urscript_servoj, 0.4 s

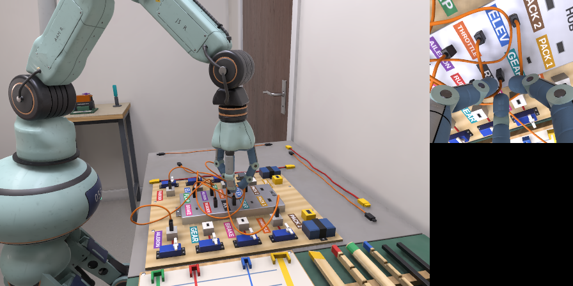R joints 31 30 97 6 46 20, 432 -268 79, 0 0 -100, 58 -82 0, 12, tips 0 -13 147, 15 9 147, -11 6 147. Torso joints 270. Base. Camera 302 -831 367, 15 94 -31, 98 -17 -4
servoj([0.5414, 0.5206, 1.6898, 0.0985, 0.8099, 0.3511])
rq_move(233)
set_thumb([0.000, -0.013, 0.147])
set_index([0.015, 0.009, 0.147])
set_middle([-0.011, 0.006, 0.147])
set_torso([0.270])
set_base([0.000, 0.000, 0.0000])

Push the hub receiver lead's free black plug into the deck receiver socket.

rq_move(208)
set_index([0.032, 0.019, 0.147])
